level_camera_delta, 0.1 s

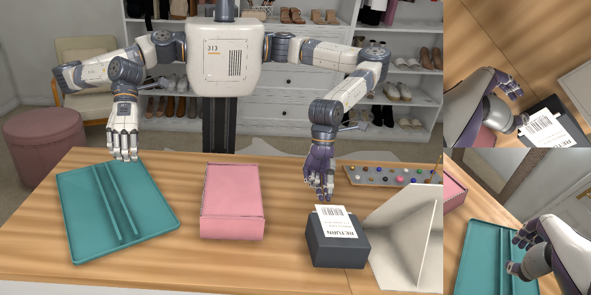R -225 459 730, 2 100 -8, 11 -8 -99, 30, tips 15 24 125, 21 69 125, 4 69 125, -12 70 122, -27 72 109. L 299 549 684, -3 57 -82, -2 -82 -57, 30, tips 15 -24 125, 24 -69 125, 6 -69 125, -10 -41 66, -21 -39 60. Base. Camera 629, 1 51 86, 100 -2 0

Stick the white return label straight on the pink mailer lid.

R500500500500500500501t500500500i500500500m500500500r500500500l500500500 L497504482492501500499t501500500i500500500m500501499r500500500l501500500
